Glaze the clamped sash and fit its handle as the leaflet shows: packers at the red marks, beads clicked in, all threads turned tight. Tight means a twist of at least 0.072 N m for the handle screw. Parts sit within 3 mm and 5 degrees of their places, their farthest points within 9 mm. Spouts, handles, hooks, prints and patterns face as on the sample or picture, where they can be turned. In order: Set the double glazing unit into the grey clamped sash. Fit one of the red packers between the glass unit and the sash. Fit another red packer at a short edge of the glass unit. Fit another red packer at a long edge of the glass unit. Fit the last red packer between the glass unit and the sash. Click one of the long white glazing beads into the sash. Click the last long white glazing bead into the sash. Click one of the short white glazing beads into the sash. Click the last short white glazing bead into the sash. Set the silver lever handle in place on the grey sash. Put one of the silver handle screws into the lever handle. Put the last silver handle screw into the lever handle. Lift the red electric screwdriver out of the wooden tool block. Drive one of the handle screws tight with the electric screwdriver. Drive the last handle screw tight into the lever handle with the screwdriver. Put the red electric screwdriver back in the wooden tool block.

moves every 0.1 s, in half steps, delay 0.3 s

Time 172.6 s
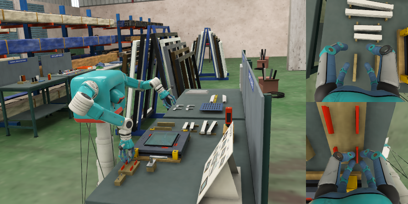C513 R457667633501600501451500587018t500485623i518500623m500517623r486500624e411575593 L529634804555582489543460419060t500537623i537500623m500464623r463500623e465603871

Rt500505500i495500500m500500499r500500499
Rt500503498i495500497m500494497r506500497
hold
hold
R498494501m500495498r505500498
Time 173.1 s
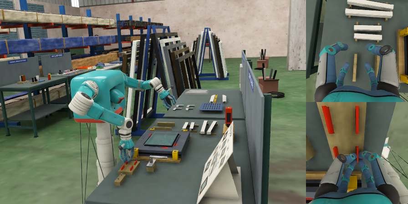C513 R457667633501600501451500587009t500491624i513500624m500513624r490500624e411574593 L529634804555582489543460419060t500537623i537500623m500464623r463500623e465603871

R498490501
R500482500
R500472500
R500454500
R503440503
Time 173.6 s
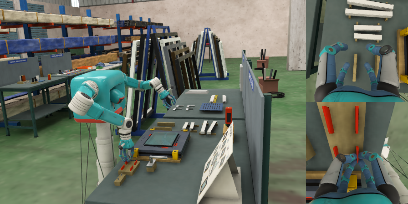C513 R457667633501600501451500587008t500491623i513500623m500512623r491500623e411574593 L529635804555582489543460419060t500537623i537500623m500464623r463500623e465603871

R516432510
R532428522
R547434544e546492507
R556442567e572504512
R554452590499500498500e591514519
